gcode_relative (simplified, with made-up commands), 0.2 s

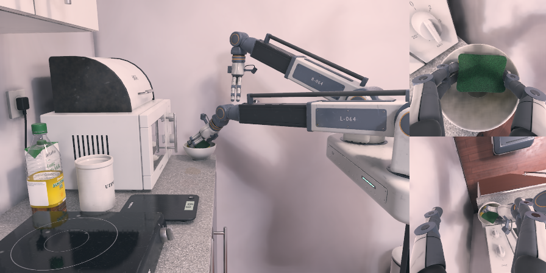R 471 -513 278, 4 0 -100, 15 99 0, 126, tips 0 -75 146, 12 74 147, -12 74 147. L 644 -470 70, 50 -55 -67, -73 -68 0, 74, tips 0 50 145, 12 -40 147, -12 -41 147. Camera 535 964 426, 6 -97 -22, -100 -5 -2

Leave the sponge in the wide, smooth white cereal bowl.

T2 G91 G1 X0.3 Y-0.9 Z-2.1 A0.0 B0.0 C0.0 S58.5
